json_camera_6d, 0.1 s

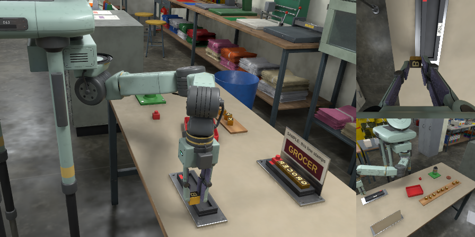R 41 185 856, -5 90 43, 95 -9 31, 28. Base. Camera 612, 5 -90 -42
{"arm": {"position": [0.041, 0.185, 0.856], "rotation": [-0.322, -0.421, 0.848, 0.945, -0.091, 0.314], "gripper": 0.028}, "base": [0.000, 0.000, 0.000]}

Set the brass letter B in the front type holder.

{"arm": {"position": [0.042, 0.188, 0.857], "rotation": [-0.314, -0.414, 0.854, 0.948, -0.089, 0.306], "gripper": 0.019}, "base": [0.000, 0.000, 0.000]}
